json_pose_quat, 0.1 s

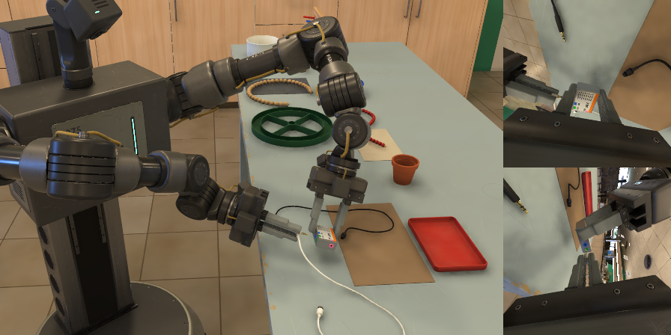R 561 184 68, 82 53 -22, 7 29 95, 7. L 580 253 53, 13 -45 -89, 65 71 -26, 39. Camera 1147 -435 696, -66 57 -49, 65 76 0
{"right": {"position": [0.561, 0.184, 0.068], "rotation": [0.354, 0.300, 0.721, 0.514], "gripper": 0.007}, "left": {"position": [0.580, 0.253, 0.053], "rotation": [0.140, 0.324, 0.915, -0.193], "gripper": 0.039}}

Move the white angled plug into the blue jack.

{"right": {"position": [0.563, 0.187, 0.066], "rotation": [0.353, 0.296, 0.720, 0.519], "gripper": 0.000}, "left": {"gripper": 0.000}}
